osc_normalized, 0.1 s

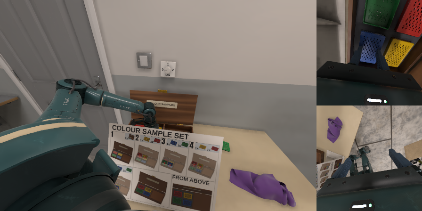R 332 -401 415, 0 0 -100, -34 -94 0, 110. L 384 354 49, 1 0 -100, 86 51 1, 40. Base. Head 40 33. Camera 97 57 550, 64 54 -55, 64 -77 0

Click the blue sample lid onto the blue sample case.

[0.000, 0.000, 0.000, 0.000, 0.000, 0.000, -1.00, 0.000, 0.000, -0.003, 0.000, 0.000, 0.000, 0.27, 0.000, 0.000, 0.000, 0.000, 0.000]
